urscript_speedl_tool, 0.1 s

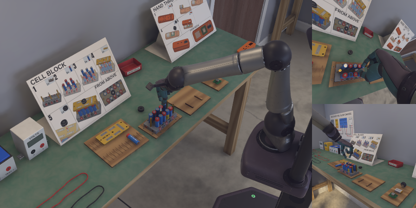R 44 1104 1226, 0 100 0, -35 0 94, 5, tips 15 32 123, 16 61 124, 6 43 74, -10 40 65, -21 39 59. Base. Camera 1235, 1 68 74, 100 -2 0

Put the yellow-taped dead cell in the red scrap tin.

speedl(in_tool([-0.064, -0.005, 0.069, 0.00, 0.00, 0.14]), a=5)
rq_move(224)
set_thumb([0.000, 0.000, 0.000])
set_index([0.000, 0.000, 0.000])
set_middle([0.000, 0.000, 0.000])
set_ring([0.000, -0.001, 0.009])
set_little([0.000, 0.000, 0.000])
set_base([0.000, 0.000, 0.00])
